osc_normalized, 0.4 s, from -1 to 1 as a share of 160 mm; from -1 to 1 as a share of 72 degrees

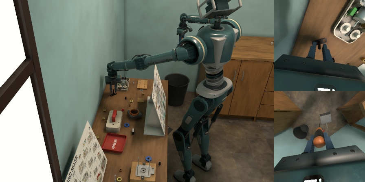R 499 -301 229, -1 -1 -100, -17 98 -1, 30. L 546 431 41, 0 -1 -100, -56 -83 1, 21. Base. Camera -844 1594 1275, 58 -59 -56, -70 -71 2

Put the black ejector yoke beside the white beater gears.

[0.000, 0.000, 0.000, 0.000, 0.000, 0.000, 1.00, 0.001, -0.001, -0.009, 0.000, 0.000, 0.000, 0.99, 0.000, 0.000, 0.000]
